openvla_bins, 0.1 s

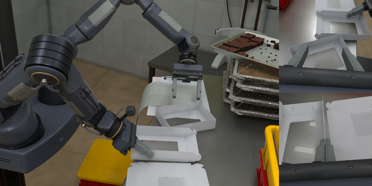R 31 188 1099, 77 58 27, -4 47 -88, 0. L 171 8 1276, -10 88 -46, -99 -7 7, 75. Camera 708, 3 -88 -47

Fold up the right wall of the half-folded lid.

129 119 121 128 127 127 0 128 128 128 128 128 128 174
